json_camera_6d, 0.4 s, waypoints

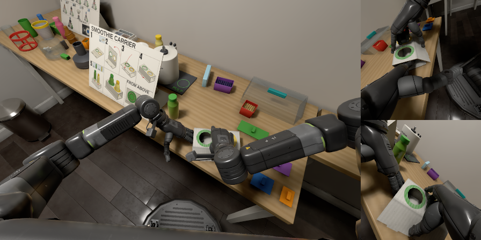R 128 95 630, 2 39 92, 10 -92 39, 73, tips 14 -7 123, 17 117 119, 6 44 69, -10 41 61, -21 40 56. L -22 111 668, -7 75 65, -99 -1 -10, 96, tips 112 -17 71, 27 -143 98, 7 -159 95, -15 -150 91, -23 -33 62. Base. Camera 607, 0 -57 -82
{"right": {"position": [0.128, 0.095, 0.630], "rotation": [-0.995, -0.081, 0.060, 0.098, -0.917, 0.387], "gripper": 0.073, "thumb": [0.014, -0.007, 0.123], "index": [0.017, 0.117, 0.119], "middle": [0.006, 0.044, 0.069], "ring": [-0.010, 0.041, 0.061], "little": [-0.021, 0.040, 0.056]}, "left": {"position": [-0.022, 0.111, 0.668], "rotation": [0.073, 0.657, -0.750, -0.995, -0.008, -0.104], "gripper": 0.096, "thumb": [0.112, -0.017, 0.071], "index": [0.027, -0.143, 0.098], "middle": [0.007, -0.159, 0.095], "ring": [-0.015, -0.150, 0.091], "little": [-0.023, -0.033, 0.062]}, "base": [0.000, 0.000, 0.000]}

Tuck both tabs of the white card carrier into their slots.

{"right": {"position": [0.130, 0.099, 0.635], "rotation": [-0.994, -0.082, 0.070, 0.104, -0.913, 0.394], "gripper": 0.063, "thumb": [0.016, -0.010, 0.123], "index": [0.017, 0.113, 0.120], "middle": [0.006, 0.044, 0.069], "ring": [-0.010, 0.041, 0.061], "little": [-0.021, 0.040, 0.055]}, "left": {"position": [-0.027, 0.119, 0.674], "rotation": [0.091, 0.640, -0.763, -0.986, -0.048, -0.157], "gripper": 0.096, "thumb": [0.112, -0.017, 0.071], "index": [0.027, -0.147, 0.093], "middle": [0.004, -0.156, 0.099], "ring": [-0.017, -0.139, 0.104], "little": [-0.023, -0.033, 0.063]}, "base": [0.000, 0.000, 0.000]}
